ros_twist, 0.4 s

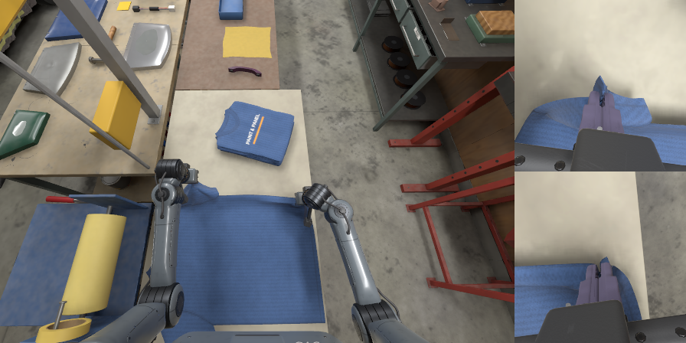R 410 -193 61, 17 1 -99, 1 -100 0, 4. L 480 267 121, 18 0 -98, 1 -100 0, 4. Base. Head 0 69. Camera 216 0 901, 36 0 -93, 0 -100 0

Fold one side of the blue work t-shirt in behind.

right_twist: {linear: {x: -0.059, y: 0.001, z: 0.035}, angular: {x: 0.00, y: -0.20, z: 0.00}}
right_gripper: {position: 0.000}
left_twist: {linear: {x: -0.133, y: -0.003, z: 0.073}, angular: {x: 0.01, y: -0.18, z: 0.00}}
left_gripper: {position: 0.000}
cmd_vel: {linear: {x: 0.000, y: 0.000}, angular: {z: 0.000}}
head: {pan: 0.00, tilt: 0.00}
